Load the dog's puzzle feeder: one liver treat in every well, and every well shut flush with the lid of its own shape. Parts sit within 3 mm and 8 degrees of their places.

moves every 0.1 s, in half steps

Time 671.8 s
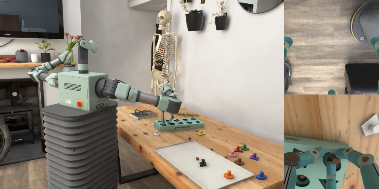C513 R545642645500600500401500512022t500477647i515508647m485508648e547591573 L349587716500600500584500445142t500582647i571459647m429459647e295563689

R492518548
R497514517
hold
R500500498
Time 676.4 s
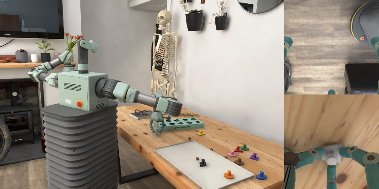C513 R529652623500600500409500458032t500476647i521512646m479512646e545590555 L349587716500600500584500445142t500582647i571459647m429459647e295563689

R500498498500504500500
Rt500505500i496498500m504498500
Rt500505500i496497500m504497500
Rt500505500i496497500m504497500
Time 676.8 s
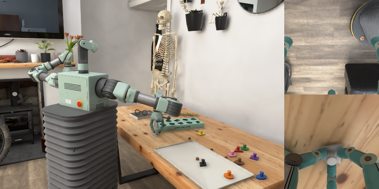C513 R529652623500600500408500460021t500482647i516510647m483510647e545590555 L349587716500600500584500445142t500582647i571459647m429459647e295563689

R500494498t500505500i496497500m504497500
R500482498t500505500i495498500m505498500
R502466500500502500500t500505500i495498500m505498500
R512442508500522500500t500501499i498499499m502499499
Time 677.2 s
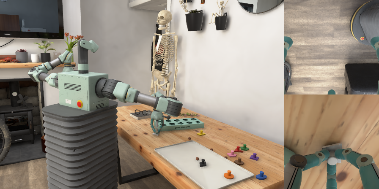C513 R529650623500600500408500460012t500487647i513508647m487508647e545589555 L349587716500600500584500445142t500582647i571459647m429459647e295563689

R523426518500546500500t500511493i485491490m515491490
R542424531500570500500t500522486i473484478m527484478
R558438543500582500500t500528480i466480469m534480469
R570456551500588500500t500527481
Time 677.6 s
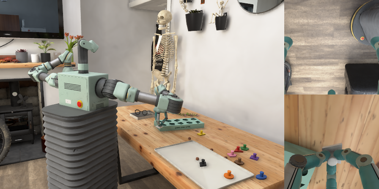C513 R534639627500600500401500488008t500489646i511506646m489506646e546586559 L349587716500600500584500445142t500582647i571459647m429459647e295563689

R575470556500588500500i467481471m533482471
R579480557500588500500t500526482
R579486557500588500500t500526483m533481471
R581492557500590498500e501500567
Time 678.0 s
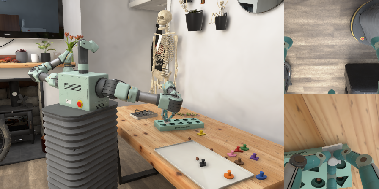C513 R548634637499600499409500541008t500490645i511506645m489506645e547587569 L350587716500600500584500445142t500582647i571459647m429459647e295563689

R579496559500590498500e500492569
R579498559500588498500e500482571
R579498559502588498500e497484576
R581500557502586498500e496478580
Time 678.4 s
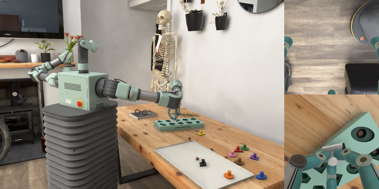C513 R564634649499600499450500586008t500490645i511506645m489506645e547585582 L350587716500600500583500445142t500582647i571459647m429459647e295563689

R577502556502582498500e490480583
R562506544500560498500e488480573
R544508531500536498500e490484557
R525506516i466482471
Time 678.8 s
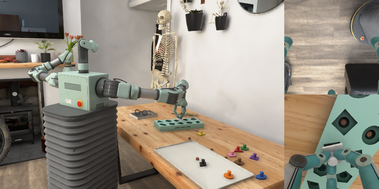C513 R576635658499600499487501599008t500490645i511506645m489506645e546581594 L350587716500600500584500445142t500582647i571459647m429459647e295563689

hold
hold
hold
R499514496502502498500
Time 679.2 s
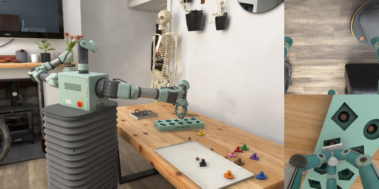C513 R577636659500600499489501599008t500490645i511506645m489506645e546581596 L350587716500600500584500445142t500582647i571459647m429459647e295563689

R499528496
R499538496
R500534498502502500500
R498528498
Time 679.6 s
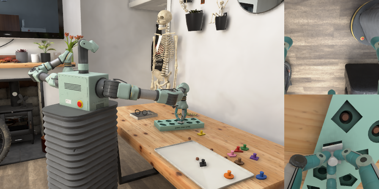C513 R577641658500600500490500600008t500490645i511506645m489506645e545584595 L350587716500600500584500445142t500582647i571459647m429459647e295563689

R498520498
R499510496500500500500
hold
hold
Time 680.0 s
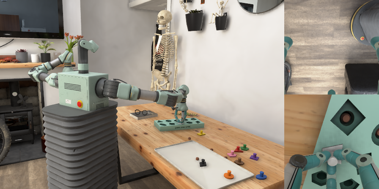C513 R577644658500600500491500600008t500490645i511506645m489506645e545586595 L349587716500600500584500445142t500582647i571459647m429459647e295563689

R500498498
hold
Rt500520488i472486479m527485480
Rt500507497i490495495m510495495
R500500498t500499500i501500500m499500500
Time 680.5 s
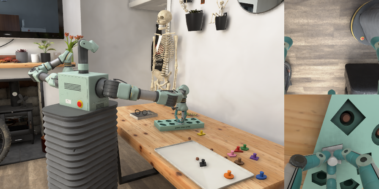C513 R577644658500600500491500600008t500489645i512506646m489506646e545586595 L349587716500600500584500445142t500582647i571459647m429459647e295563689

Rt500498500i502501500m498501500
R500498498t500497499i502502499m498501499
Rt500497500i503502500m497502500
Rt500492500i506504500m494504500
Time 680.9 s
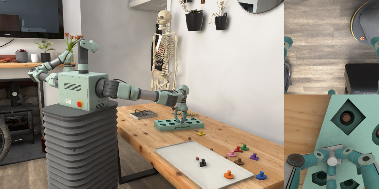C513 R577644658500600500491500600015t500486645i514508645m486508645e545586595 L350587716500600500584500445142t500582647i571459647m429459647e295563689

Rt500493501i505504501
Rt500494501m496503501
R500484498
R499468496500498500500
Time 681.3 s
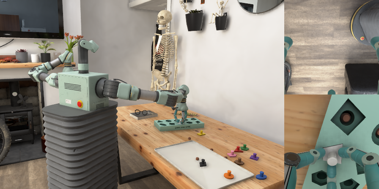C513 R577644658500600500491500600028t500478646i519511646m481511646e545586595 L350587716500600500584500445142t500582647i571459647m429459647e295563689

R500444486500490500500
R498432468500484500500
R501442433500476500500
R503466398500470500500
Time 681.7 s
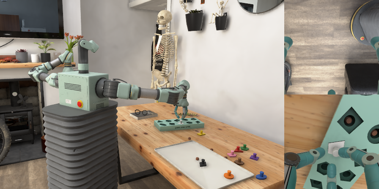C513 R577634654501600500483500598029t500478647i519511646m480511647e547580589 L350587716500600500584500445142t500582647i571459647m429459647e295563689

R502486374500466502500
R501494368500466502500
R501496368500466502500
R502498370498466500500
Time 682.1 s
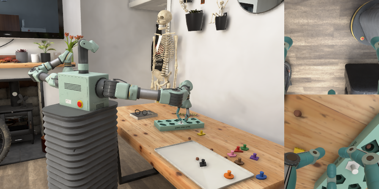C513 R578632631500600501463500593029t500478647i519511646m480511647e549578567 L350587716500600500584500445142t500582647i571459647m429459647e295563689

R502498370498466500500
R502498370498466500500
R502498370500466502500
R502496370500468502500
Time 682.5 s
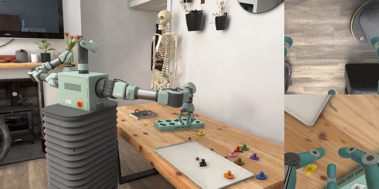C513 R578633609500600500444500583029t500478647i519511646m480511647e545574546 L350587716500600500584500445142t500582647i571459647m429459647e295563689

R502496370500468500500
R502496370500466500500
R502498370500466500500
R502498370500466500500
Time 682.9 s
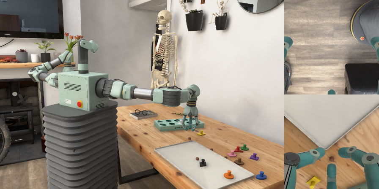C513 R578632588500600500430500572029t500478647i519511646m480511647e537568528 L350587716500600500584500445142t500582647i571459647m429459647e295563689

R502498370500466500500
R502498372500466500500
R502498372500466500500
R502502372500468500500
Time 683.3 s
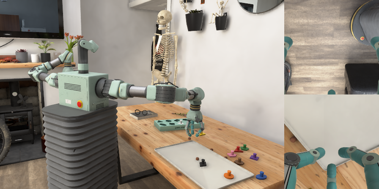C513 R579633563500600501415500553029t500478647i519511646m480511647e528561515 L350587716500600500584500445142t500582647i571459647m429459647e295563689

R502508370500468500500
R501520374498468500500
R501536386500470500500e468494469
R500552407500474500500e480508479
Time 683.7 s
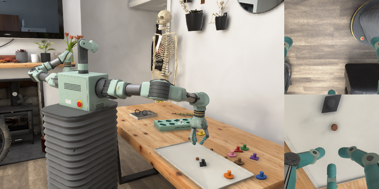C513 R579636541499600500407499536029t500478647i519511646m480511647e521557508 L349587716500600500584500445142t500582647i571459647m429459647e295563689

R501552437
R500544467500492498500
R500524490
R498510498
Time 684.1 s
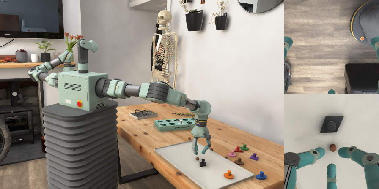C513 R580645533500600501404500529029t500478647i519511646m480511647e520559507 L350587715500600500584500445142t500582647i571459647m429459647e295563689

hold
hold
hold
R504504497
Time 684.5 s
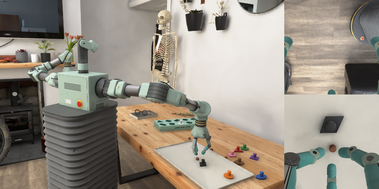C513 R579645533500600500404500529029t500478647i519511646m480511647e520559506 L349587716500600500584500445142t500582647i571459647m429459647e295563689

R508514497498500500500
R510530496
R508540497
R504540497
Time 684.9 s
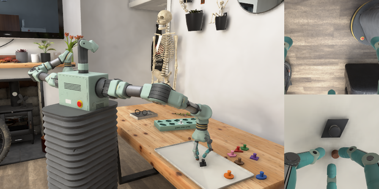C513 R581651532500600500404500529029t500478647i519511646m480511647e522561509 L350587716500600500584500445142t500582647i571459647m429459647e295563689

R500530498
R498514498
hold
hold
hold
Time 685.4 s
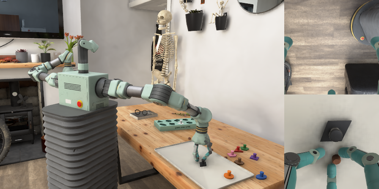C513 R581654532500600500404500529029t500478647i519511646m480511647e523562510 L349587716500600500584500445142t500582647i571459647m429459647e295563689

hold
Ri498499500m502499500
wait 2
Ri498499500m502499500
hold
Ri498499500m502499500
Ri498499500
Rm502499500
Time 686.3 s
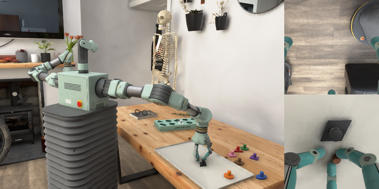C513 R581654532500600500404500529023t500478647i516509647m484509647e523562510 L350587716500600500584500445142t500582647i571459647m429459647e295563689

Ri498499500
Rm502499500
Ri498499500
hold
Ri498499500
hold
R500488498
R500472498
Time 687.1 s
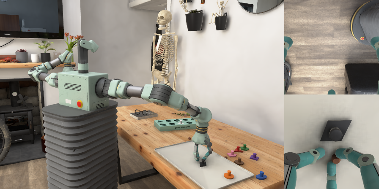C513 R581653532500600500404500529022t500478647i515508647m484509647e523562510 L350587716500600500584500445142t500582647i571459647m429459647e295563689

R498446500
R498422500
R498402498500502500500e479474483
R498390498e481476485
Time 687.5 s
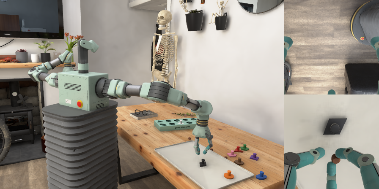C513 R581644532500600500404500529022t500478647i515508647m484509647e520558507 L350587716500600500584500445142t500582647i571459647m429459647e295563689

R498392498500504500500e480470487
R498400500e487470494
R498424500
R498448500
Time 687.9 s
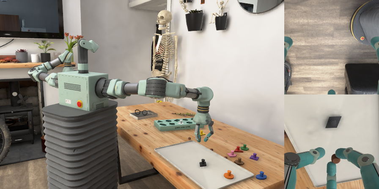C513 R581624532500600499405500531022t500478647i515508647m484509647e517553505 L349587716500600500584500445142t500582647i571459647m429459647e295563689

R498472498
hold
hold
hold
B500500501
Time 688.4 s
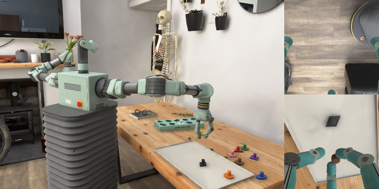C513 R581621532500600499405500531022t500478647i515508647m484509647e517552505 L350587716500600500584500445142t500582647i571459647m429459647e295563689

B499498507
B499495518
B498491532
R502500498 B497488545
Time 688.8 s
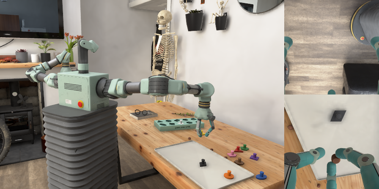C513 R585621539500600499403500526022t500478647i515508647m484509647e522552509 L345587712500600500586500449142t500582647i571459647m429459647e292563682

B496484556
B496482565
B496480573
B496478578
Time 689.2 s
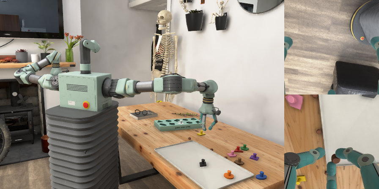C513 R597621567500600500400500508022t500478647i515508647m484509647e541552527 L330587693500600500594500465142t500582647i571459647m429459647e283563655

B496477580
B496478579
B496479577
B496480572
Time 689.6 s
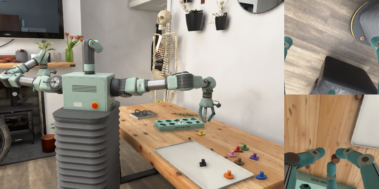C513 R606622604500600499401500486022t500478647i515508647m484509647e560552553 L317587667500600500599500487142t500582647i571459647m429459647e280563619

B496482565
B497485555
B498488543
B498491530
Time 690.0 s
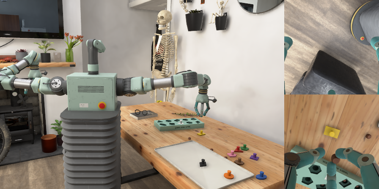C513 R607622632500600499405500470022t500478647i515508647m484509647e570552574 L312587647500600500600500504142t500582647i571459647m429459647e282563594

B499495517
hold
hold
hold
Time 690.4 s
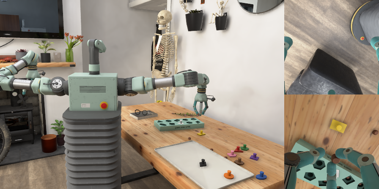C513 R606621637500600499406500467022t500478647i515508647m484509647e571552578 L311587643500600500600500507142t500582647i571459647m429459647e283563589

hold
hold
R504504511
R507512527
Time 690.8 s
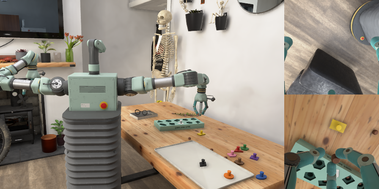C513 R606622638500600500406500467022t500478647i515508647m484509647e571552578 L311587644500600500600500507142t500582647i571459647m429459647e283563589

R514526556
R520540582
R524554601502500500500
R525562607
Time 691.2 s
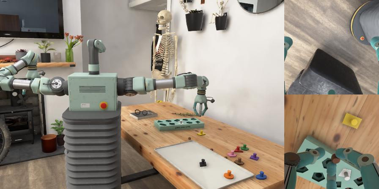C513 R610628651500600500406500467022t500478647i515508647m484509647e574558591 L311587644500600500600500507142t500582647i571459647m429459647e283563589

R526568601
R522570590
R515562560
R507546531
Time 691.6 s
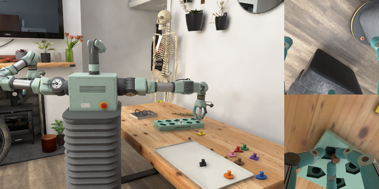C513 R614639666499600500406499467022t500478647i515508647m484509647e573571611 L311587644500600500600500507142t500582647i571459647m429459647e283563589

R503524508
hold
hold
hold
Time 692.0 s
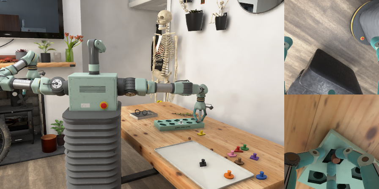C513 R614644668500600500406500467022t500478647i515508647m484509647e573573613 L311587644500600500600500507142t500582647i571459647m429459647e283563589

hold
hold
hold
R498496498
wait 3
Ri499500500m501500500
Ri499500500m501500500
Rt500498500i501501500m499501500
Rt500497500i503502500m497502500
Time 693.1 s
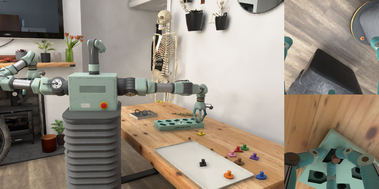C513 R614644668500600500406500467023t500477647i515508648m484509647e573573612 L311587644500600500600500507142t500582647i571459647m429459647e283563589

Rt500495500i504502500m496502500
Rt500493500i510505500m492505500
Rt500496500i508505499m493504499
Rt500499500i505503499m495503499
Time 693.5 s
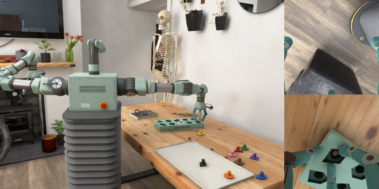C513 R614644668500600500406500467036t500471647i521512647m479512647e573573612 L311587644500600500600500507142t500582647i571459647m429459647e283563589

R497494496t500505500i497499499m503498499
R496488490
R491480481t500505500i496498500m504498500
R478478453t500504499i495497499m504498499
